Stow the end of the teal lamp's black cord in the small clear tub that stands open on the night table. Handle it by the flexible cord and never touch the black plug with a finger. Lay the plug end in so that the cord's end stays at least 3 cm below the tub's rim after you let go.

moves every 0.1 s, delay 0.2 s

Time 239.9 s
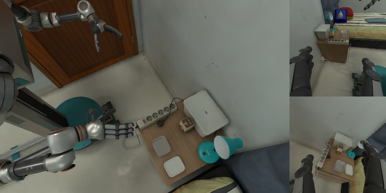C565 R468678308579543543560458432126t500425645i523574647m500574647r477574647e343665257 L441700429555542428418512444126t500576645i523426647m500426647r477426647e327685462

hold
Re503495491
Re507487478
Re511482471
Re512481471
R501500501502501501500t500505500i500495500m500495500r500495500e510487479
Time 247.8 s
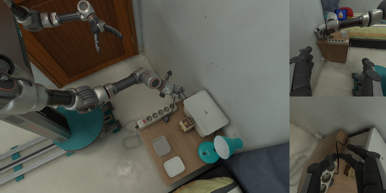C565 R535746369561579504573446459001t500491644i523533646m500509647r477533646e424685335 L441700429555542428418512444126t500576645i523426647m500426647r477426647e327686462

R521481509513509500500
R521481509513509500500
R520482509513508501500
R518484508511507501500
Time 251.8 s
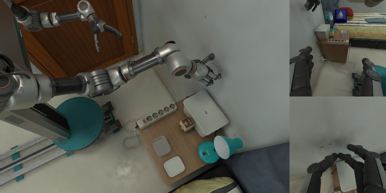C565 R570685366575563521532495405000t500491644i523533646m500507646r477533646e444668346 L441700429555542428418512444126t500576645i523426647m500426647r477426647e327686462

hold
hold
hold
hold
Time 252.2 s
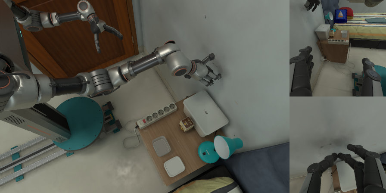C565 R570685366575563521532495405000t500491644i523533646m500507646r477533646e444668346 L441700429555542428418512444126t500576645i523426647m500426647r477426647e327686462

hold
hold
hold
hold
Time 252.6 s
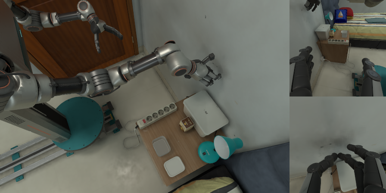C565 R570685366575563521532495405000t500491644i523533646m500507646r477533646e444668346 L441700429555542428418512444126t500576645i523426647m500426647r477426647e327686462

hold
hold
hold
hold
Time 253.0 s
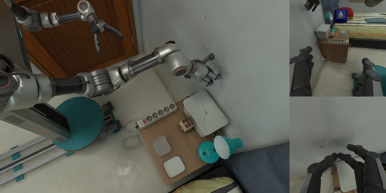C565 R570685366575563521532495405000t500491644i523533646m500507646r477533646e444668346 L441700429555542428418512444126t500576645i523426647m500426647r477426647e327686462

hold
hold
hold
hold
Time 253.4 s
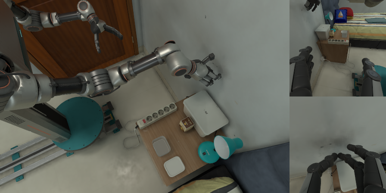C565 R570685366575563521532495405000t500491644i523533646m500507646r477533646e444668346 L441700429555542428418512444126t500576645i523426647m500426647r477426647e327686462

hold
hold
hold
hold
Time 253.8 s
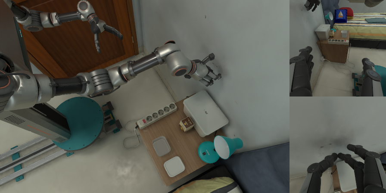C565 R570685366575563521532495405000t500491644i523533646m500507646r477533646e444668346 L441700429555542428418512444126t500576645i523426647m500426647r477426647e327686462

hold
hold
hold
hold
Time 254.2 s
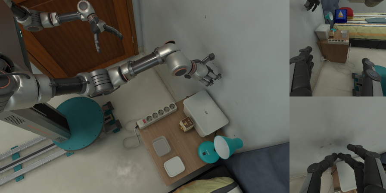C565 R570685366575563521532495405000t500491644i523533646m500507646r477533646e444668346 L441700429555542428418512444126t500576645i523426647m500426647r477426647e327686462

hold
hold
hold
hold
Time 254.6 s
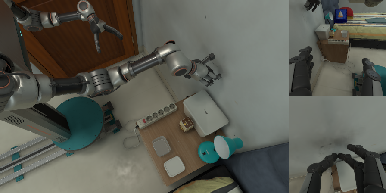C565 R570685366575563521532495405000t500491644i523533646m500507646r477533646e444668346 L441700429555542428418512444126t500576645i523426647m500426647r477426647e327686462

hold
hold
hold
hold
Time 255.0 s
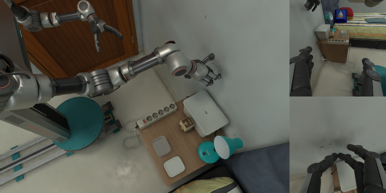C565 R570685366575563521532495405000t500491644i523533646m500507646r477533646e444668346 L441700429555542428418512444126t500576645i523426647m500426647r477426647e327686462

hold
hold
hold
hold
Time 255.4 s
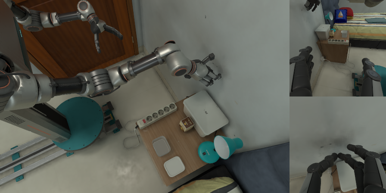C565 R570685366575563521532495405000t500491644i523533646m500507646r477533646e444668346 L441700429555542428418512444126t500576645i523426647m500426647r477426647e327686462

hold
hold
hold
hold
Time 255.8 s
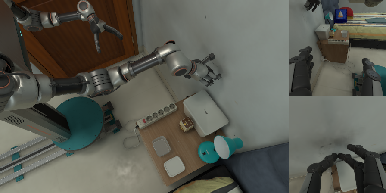C565 R570685366575563521532495405000t500491644i523533646m500507646r477533646e444668346 L441700429555542428418512444126t500576645i523426647m500426647r477426647e327686462

hold
hold
R500501502501498499500
R499503506502496497500
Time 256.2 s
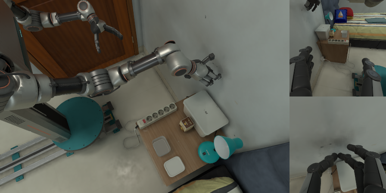C565 R570685366575563521532495405000t500491644i523533646m500507646r477533646e444668346 L441700429555542428418512444126t500576645i523426647m500426647r477426647e327686462

R497504510503493494500
R495505513504490491500
R493505515506488488500
R490504517507488484500e482518488
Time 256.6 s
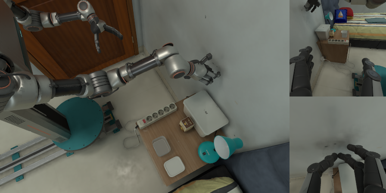C565 R569686370577557529539495408000t500491644i523533646m500507646r477533646e443670345 L441700429555542428418512444126t500576645i523426647m500426647r477426647e327686462

R486501516509488481500e477520487
R482498514510490479500e475521482
R478495507511493477500e472522478
R475493500512497477500e469522477
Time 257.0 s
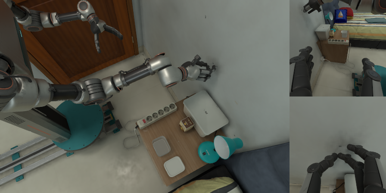C565 R564687377582533548553492415000t500491644i523533646m500507646r477533646e435678341 L441700429555542428418512444126t500576645i523426647m500426647r477426647e327686462

R472493491513502478500e467521475
R470495483513507480500e465519472
R469499475512512484500e464517471
R468504467511516488500e464515470
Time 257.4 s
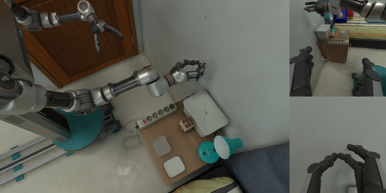C565 R553683376586496551550488414000t500491644i523533646m500507646r477533646e421687332 L441700429555542428418512444126t500576645i523426647m500426647r477426647e327686462

R468511463509518493500e465512470
R468518462507519499500e466509470
R468523462506519504500e468506471
R468527465504517508500e470504474
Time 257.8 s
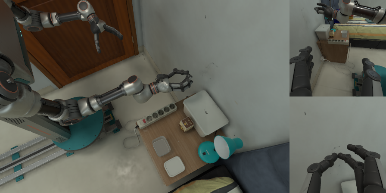C565 R541685364593478530529493405000t500491644i523533646m500507646r477533646e405693322 L441700429555542428418512444126t500576645i523426647m500426647r477426647e327686462

R470529470502515510500e473502478
R472529476500513512500e477501482
R475526481500510512500e480500486
R479522486500507510500e484499489
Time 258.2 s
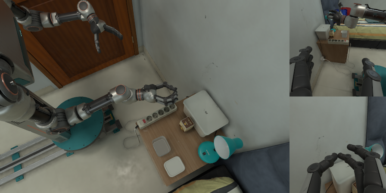C565 R526696349599486503504501400000t500491644i523533646m500507646r477533646e390695312 L441700429555542428418512444126t500576645i523426647m500426647r477426647e327686462

R484516491499505507500e489499493
R491509495499503505500e494499496
R497503498
hold
